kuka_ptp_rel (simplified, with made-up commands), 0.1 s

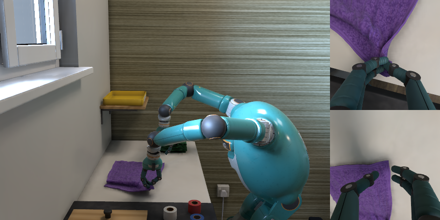R joints 125 58 -99 103 -77 71 76, 508 -119 87, 4 0 -100, -99 16 -4, 27, tips 0 -22 145, 12 22 146, -12 22 146. L joints 120 75 -106 97 -72 56 -129, 557 244 53, 11 -19 -98, -98 -19 -7, 0, tips 0 4 143, 12 -1 143, -12 -7 146. Torso joints 403. Base. Camera 471 1625 702, 1 -98 -21, -100 -2 1

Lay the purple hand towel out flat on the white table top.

R: PTP_REL {A1 -1.34, A2 -1.41, A3 0.18, A4 -2.09, A5 0.16, A6 -0.21, A7 -3.51}
R: GRIP(26.7)
R: SET_thumb({thumb_x 0.0, thumb_y 1.7, thumb_z 0.8})
R: SET_middle({middle_x 0.0, middle_y 1.6, middle_z 0.0})
